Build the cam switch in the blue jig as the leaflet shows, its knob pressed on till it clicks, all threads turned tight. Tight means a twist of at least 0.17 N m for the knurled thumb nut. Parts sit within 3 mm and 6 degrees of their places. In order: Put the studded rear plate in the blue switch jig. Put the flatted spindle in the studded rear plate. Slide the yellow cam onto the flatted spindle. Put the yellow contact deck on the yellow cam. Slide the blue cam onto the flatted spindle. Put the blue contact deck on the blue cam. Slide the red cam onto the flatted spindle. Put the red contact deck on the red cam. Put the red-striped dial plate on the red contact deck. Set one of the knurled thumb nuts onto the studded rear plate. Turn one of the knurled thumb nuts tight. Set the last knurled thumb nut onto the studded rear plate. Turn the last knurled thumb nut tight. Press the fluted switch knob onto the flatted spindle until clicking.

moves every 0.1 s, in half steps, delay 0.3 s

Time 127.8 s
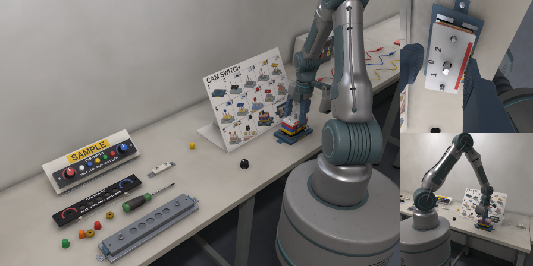C536 R598719574505600494564492423060e597575524

hold
R498478496
R492462492
R474464478500502500500
R449478463
R421492445500502500500
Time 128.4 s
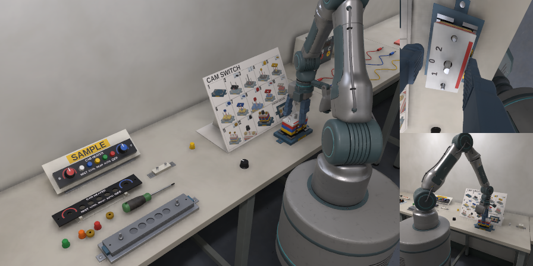C536 R598718574505600493564492423060e597575523

R401500431500502500500
R393504424500504500500
R391506424
R391506424500504502500
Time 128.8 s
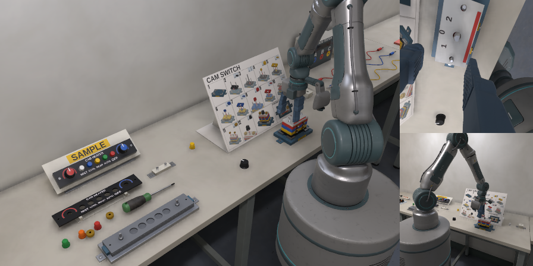C536 R585713565505600493562492422060e589569514

R391506424498504502500
R391506424498504502500
R391506424500504502500
R391506424500506502500
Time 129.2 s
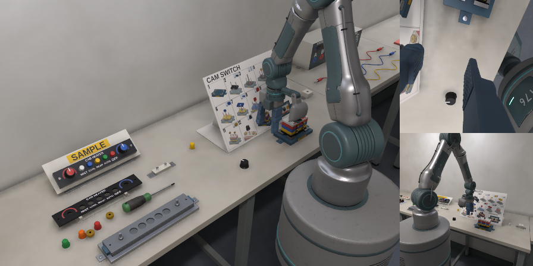C536 R565714551506600494560492421060e580568509

R391506424498506504500
R391506424498504504500
R391506424498504502500
R391504424498506502500
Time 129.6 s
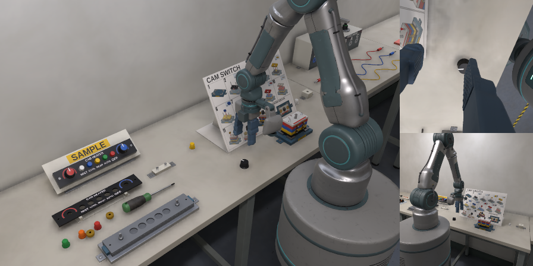C536 R539716532506600494557492418060e564569500

R391504424498506504500
R391506424498506504500
R391506426498504502500
R391506426498504502500
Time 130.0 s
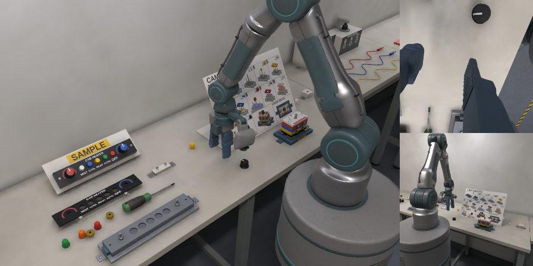C536 R518717518506600494555492417060e554571494

R391504426498506502500
R391504426498506502500
R391504426498506502500
R393506426
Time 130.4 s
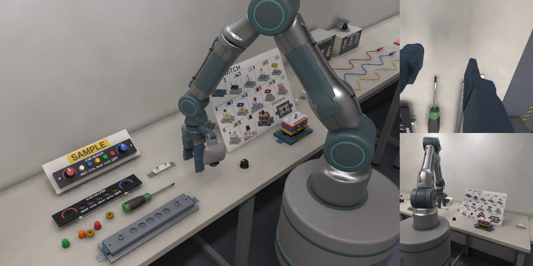C536 R495719502505600493552492415060e542576486

R393506424500504504500
R391504424500506504500
R391504426
R391504428498504502500
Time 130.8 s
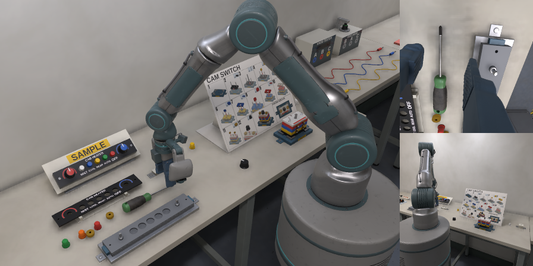C536 R472721486505600493548491413060e530584478

R391506426498504502500
R391506426500504502500
R393504426500504502500
R397504428498504502500
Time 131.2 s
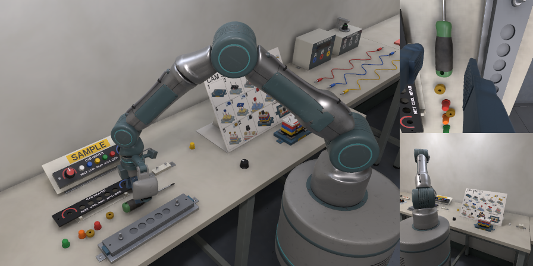C536 R449722470505600493545491411060e518595469

R403504433498504504500
R425504451
R452502467500502502500
R478498486
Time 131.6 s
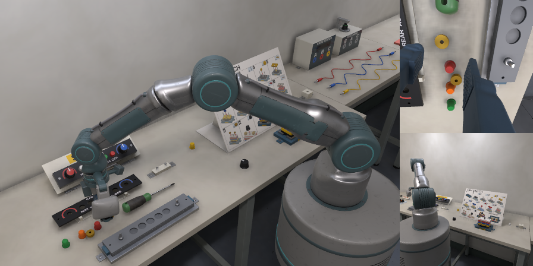C536 R426724454505600493543491410060e507614461

R494498496
hold
hold
hold
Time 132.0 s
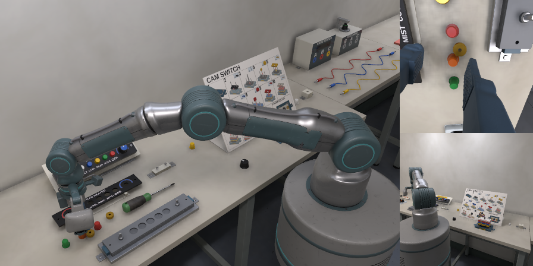C536 R414725446505600493541491409060e501629457

hold
R506496500
hold
R504494500
hold
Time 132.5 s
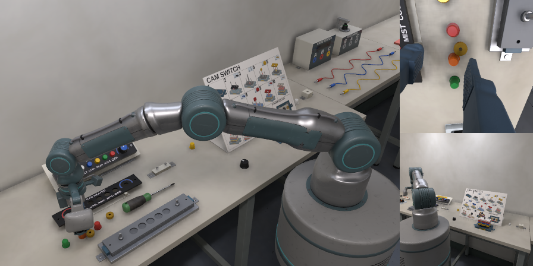C536 R414725446504600492541491409060e501628457

hold
R504498500500500500475
hold
hold
hold
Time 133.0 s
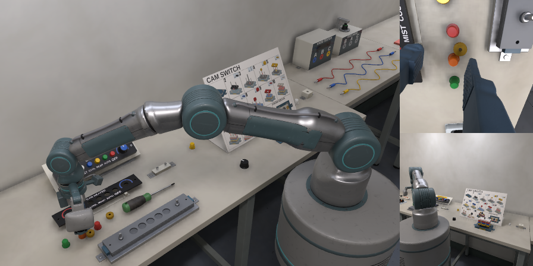C536 R414725446504600492541491409060e501628457

R504498500
R510510502
R518524504500500502500
R520534504
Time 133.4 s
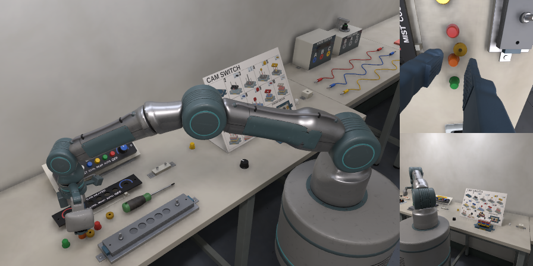C536 R414725446504600492541491409035e501628457

R514536502
R508534500500498500500
R504528500
R502518500
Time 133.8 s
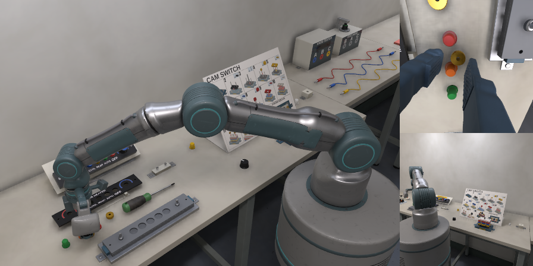C536 R417731447503600492541492409035e502627457

R502510500
R504504500
hold
hold
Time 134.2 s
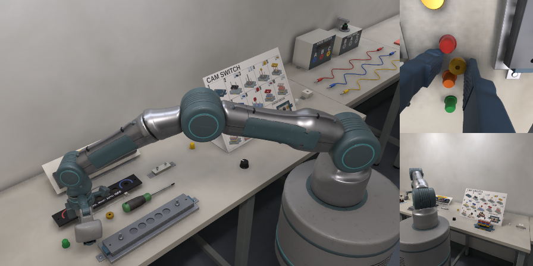C536 R417737447504600492542491410035e501630457

R504500500500500500480
hold
hold
hold
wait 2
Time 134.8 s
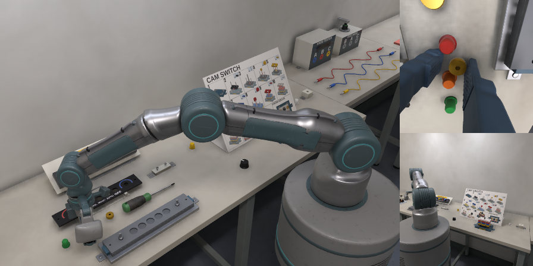C536 R417737447503600492542491410034e501630457

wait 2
R508478500
R514456506500502500500
R532440522500506500500
R557442541500512500500
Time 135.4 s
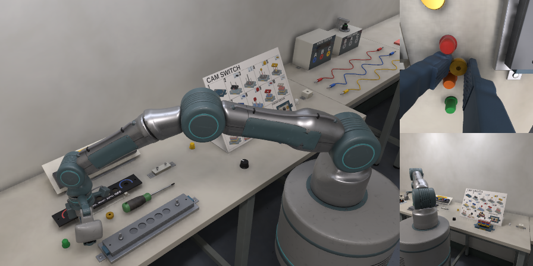C536 R417737447503600492542491410023e501630457

R579454559500520500500
R597472573500526500500
R605484578500530498500
R607486580500534498500
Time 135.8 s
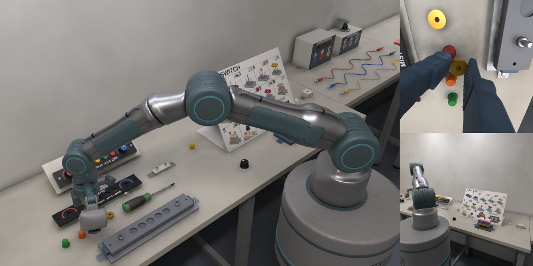C536 R423727452503600492538492408023e506616460

R607486580500536498500
R609486580500536498500
R609486580500538498500
R607486580502540498500
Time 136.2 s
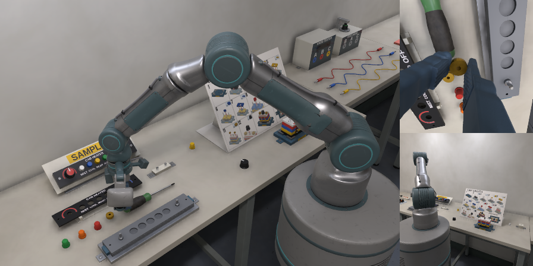C536 R447723471500600491513491401023e520593471

R607486580502542498500
R607486580500542498500
R605486580500544498500
R605488580500544498500
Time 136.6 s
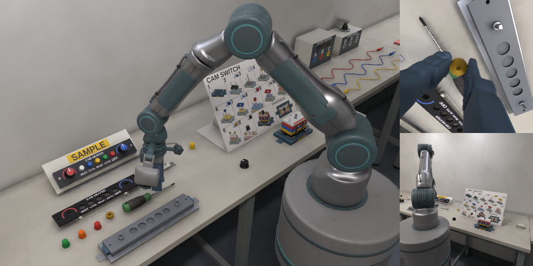C536 R467720486498600491488491401023e530584478

R605488580502544500500
R607486582502544500500
R607486582500544498500
R605486582500544498500
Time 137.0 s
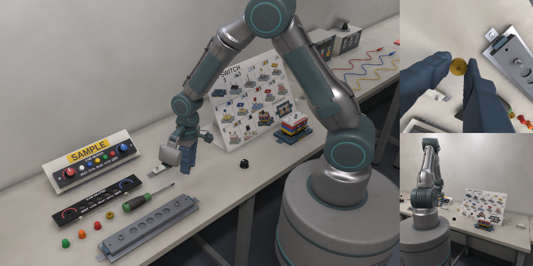C536 R489718503496600491457490410023e543575487

R605488582502544498500
R607488582502544498500
R607486582502544498500
R607486582502542498500
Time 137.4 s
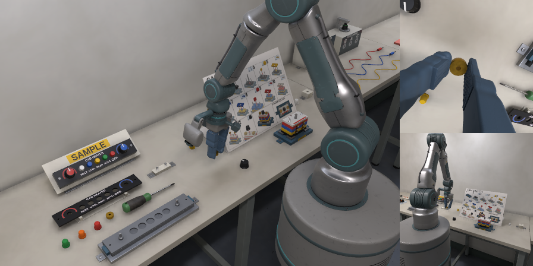C536 R512715521492599493431489429023e557570495

R607486582500542498500
R607488584500540498500
R607486586502538498500
R607486584502536498500
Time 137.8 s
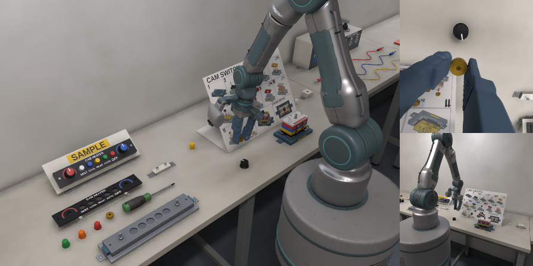C536 R535713538490599496412490455023e570567501

R607486584502536496500
R605488584500534496500
R601490581500530498500
R593494573502524498500
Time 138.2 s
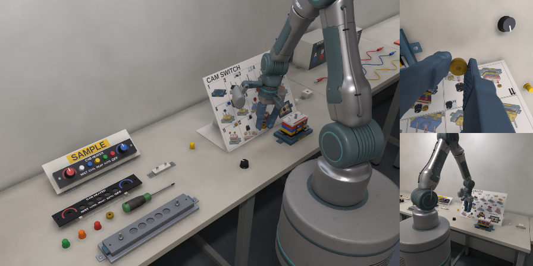C536 R557710556489599498402489482023e583567507

R569502553502516498500
R543510533502510498500
R518508518
hold
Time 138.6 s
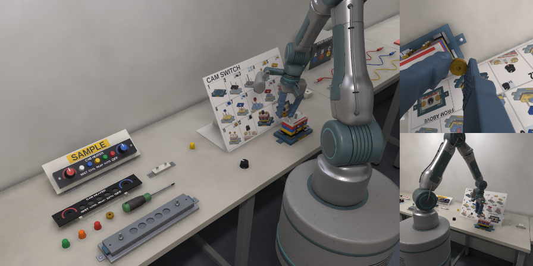C536 R579709572489599500401489504023e593569514

hold
hold
hold
hold
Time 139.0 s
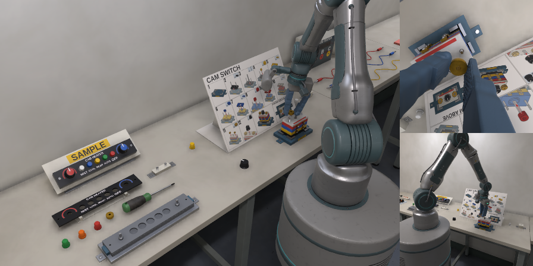C536 R584711577490600501401490508023e595571518

R496498496
hold
hold
hold
R500498492
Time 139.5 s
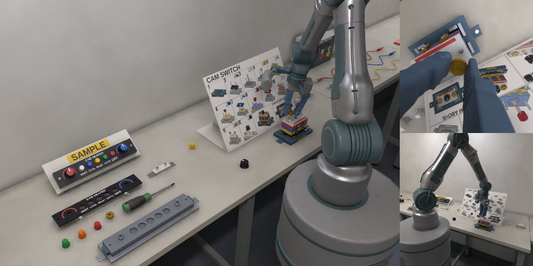C536 R584711577490600501401490508023e595571518

R498500486
R498504482
R498506484498500498500
R498510488
R498510494
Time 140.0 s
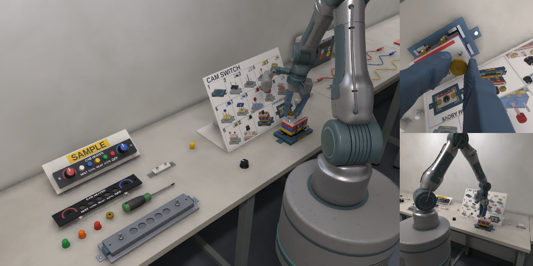C536 R584711576490600501401490508023e595571517

R500510496
R500506496
R500506498
R498506498
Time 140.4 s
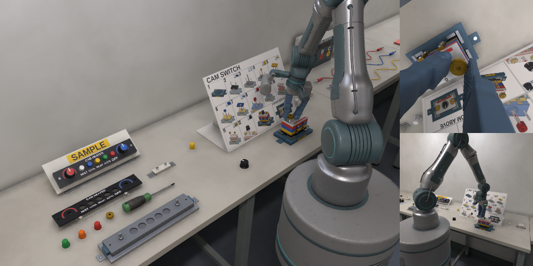C536 R583713574491600500401491508023e594571518

R498504498
R500502498
hold
R500498498
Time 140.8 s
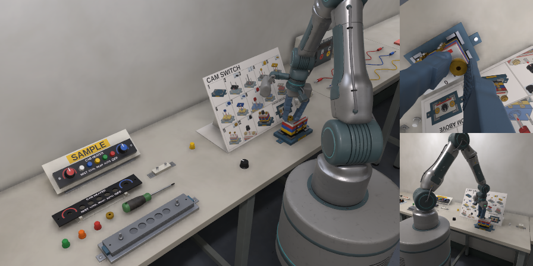C536 R583715574491600500401491508023e594572520

hold
hold
R500498500502518500504
R500498502502540500500
R502498506502574500500
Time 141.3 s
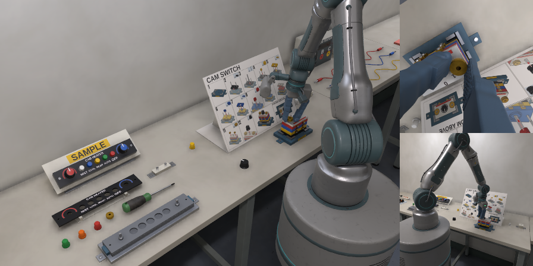C536 R583716574491600500401491508023e594572520

R506498508500602500500
R508498506500614500500
R510498504502614498500
R510498502502610498500
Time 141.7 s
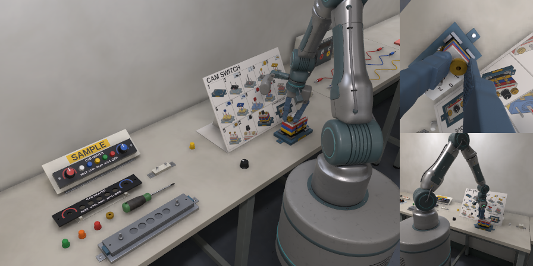C536 R584716575492600504412491547023e594572519

R510498500500608500500
R512498498500610500500
R512498496502610498500
R510498494502612498500
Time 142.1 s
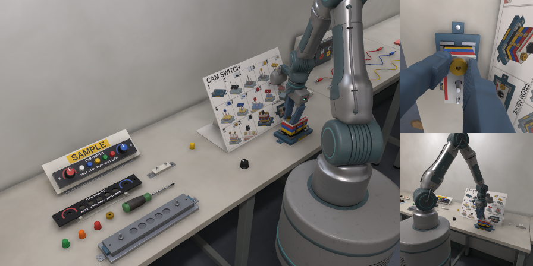C536 R586716576497600509466491594023e593571519

R510498492500614500500
R508498492500592500500
R502498494502546498500
hold
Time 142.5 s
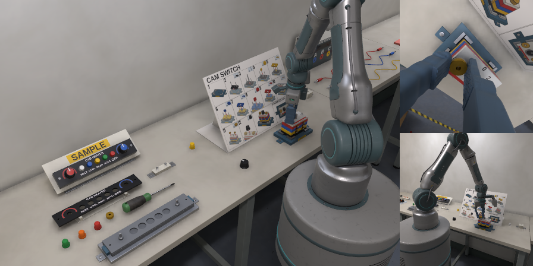C536 R588716576504600508545491589023e592572519

R500498498
R500498498500500500500
hold
hold
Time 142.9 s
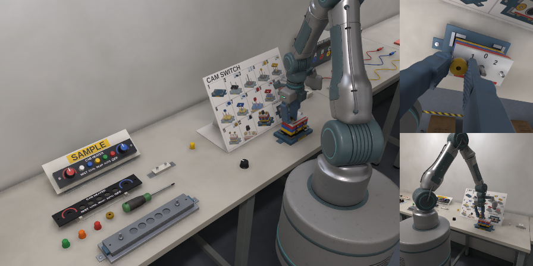C536 R589716575507600506577491563023e591572519

R500498502502484498510
R498498506502462498506
R494498506502428498500
R490498506504402498500
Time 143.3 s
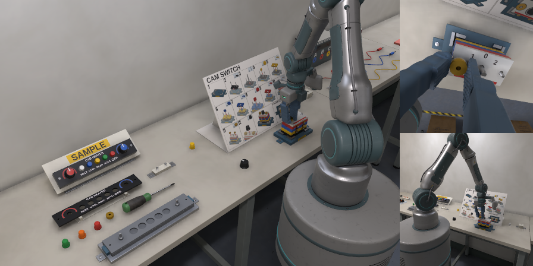C536 R589716575507600506577491563023e591572519

R486496502504394500500
R486496500504398500500
R486496498502402500500
R486498496502404500500
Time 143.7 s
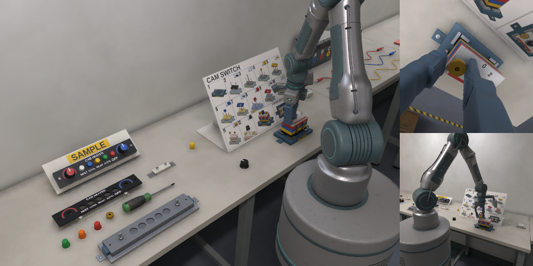C536 R588716577504599510538489592029e592572518

R488498494500404502500
R490498490500400502500
R490496488500396502500
R490496486500392500500
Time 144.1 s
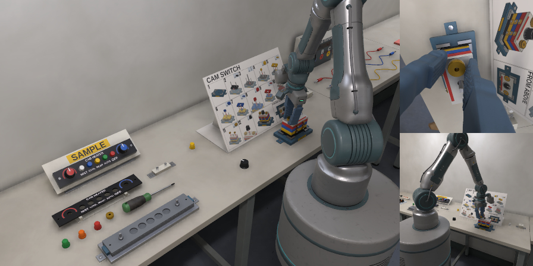C536 R585716577496599512467487593029e593571518

R494498484500388500500
R498498488500416500500
R500498494500462500500
R500498496
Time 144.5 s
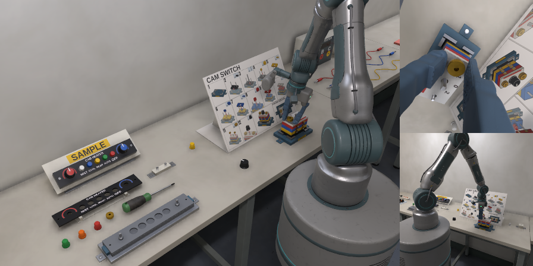C536 R583716575489599506411487544029e594572519

hold
hold
hold
R500498500500518500489
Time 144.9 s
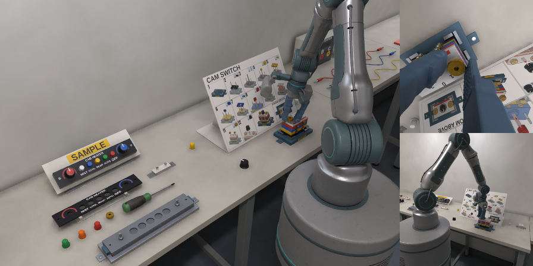C536 R583716573487599501401487508029e595572520

R502498502500540502500
R504496504500574500500
R506496508500602500500
R506496508500608500500
R508496506502602500493
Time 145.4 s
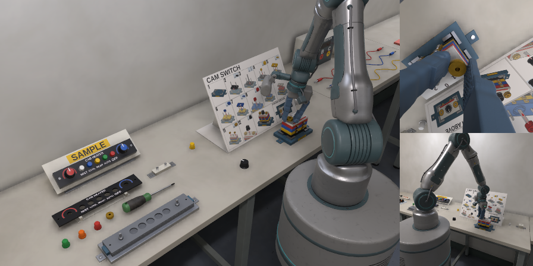C536 R583716574487599504405487529024e595572519

R510496504502598498504
R510496502500598498500
R510496500500596500500
R510496498502596500500
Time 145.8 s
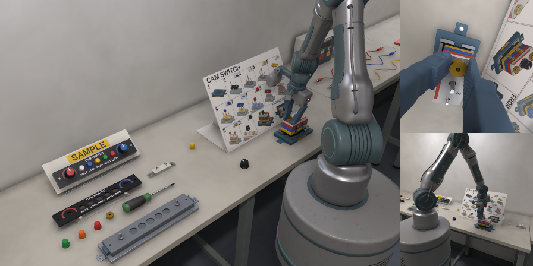C536 R585716576492599511445487582023e594571518

R512496496502596498500
R512496494500600498500
R510496492500606500500
R508496492502588500500
